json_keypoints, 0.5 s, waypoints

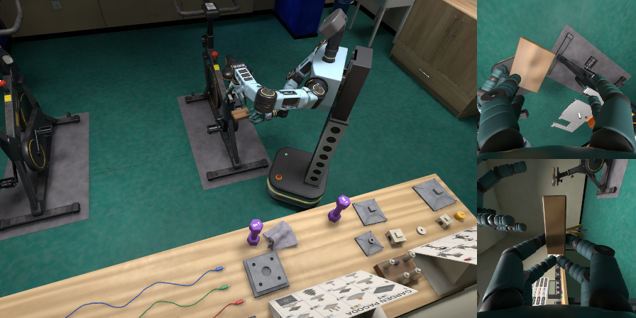R 393 217 63, 79 61 1, 2 -1 -100, 19, tips 18 -18 131, 19 18 130, -19 6 127, -19 -6 127. L 488 183 136, 3 -8 -100, 93 -36 5, 106, tips 19 62 132, 19 -61 132, -19 -61 131, -19 61 131. Base. Camera 85 1414 1206, 18 -60 -78, -94 -34 4
{"right": {"points": [297.5, 143.8, 61.6, 392.3, 217.1, 82.4, 392.9, 216.9, 42.9], "thumb": [18.5, -17.8, 131.3], "index": [18.6, 17.8, 130.2], "middle": [-18.6, 6.5, 126.7], "ring": [-18.6, -6.5, 126.7]}, "left": {"points": [484.6, 192.0, 255.1, 546.8, 160.2, 139.0, 429.2, 205.3, 132.1], "thumb": [19.1, 61.6, 131.5], "index": [18.6, -60.7, 131.6], "middle": [-18.6, -61.1, 131.0], "ring": [-18.6, 61.2, 130.8]}, "base": [0.0, 0.0, 0.000]}

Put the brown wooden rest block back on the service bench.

{"right": {"points": [295.4, 145.3, 61.9, 391.4, 217.0, 75.2, 391.9, 216.8, 51.1], "thumb": [18.4, -7.0, 127.4], "index": [18.6, 0.9, 123.2], "middle": [-18.6, 3.0, 125.0], "ring": [-18.6, -3.0, 125.0]}, "left": {"points": [456.4, 239.1, 237.1, 502.8, 184.5, 121.9, 414.3, 274.6, 113.2], "index": [18.6, -60.6, 131.7], "middle": [-18.6, -60.3, 132.0], "ring": [-18.6, 62.1, 131.7]}}
